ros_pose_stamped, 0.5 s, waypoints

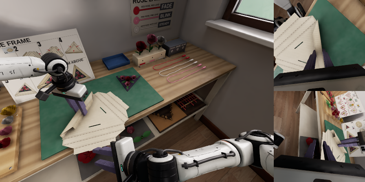R 297 114 801, 36 71 -60, 78 13 62, 32. L 504 219 794, 0 0 -100, 35 94 0, 28. Base. Head -6 46. Camera 150 -8 1272, 69 -7 -72, -10 -99 0
right_pose: {position: {x: 0.2972, y: 0.1141, z: 0.8010}, orientation: {x: -0.488, y: -0.750, z: -0.443, w: 0.049}}
right_gripper: {position: 0.0317}
left_pose: {position: {x: 0.5041, y: 0.2195, z: 0.7944}, orientation: {x: -0.177, y: -0.984, z: 0.000, w: 0.003}}
left_gripper: {position: 0.0276}
base: {forward: 0.0000, left: 0.0000, turn_left: 0.000}
head: {pan: -0.101, tilt: 0.800}

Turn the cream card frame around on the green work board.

right_pose: {position: {x: 0.3296, y: 0.1175, z: 0.7814}, orientation: {x: -0.461, y: -0.748, z: -0.478, w: 0.011}}
left_pose: {position: {x: 0.5036, y: 0.2196, z: 0.7925}, orientation: {x: -0.178, y: -0.984, z: 0.001, w: 0.002}}
left_gripper: {position: 0.0242}
base: {forward: -0.0001, left: 0.0000, turn_left: 0.000}
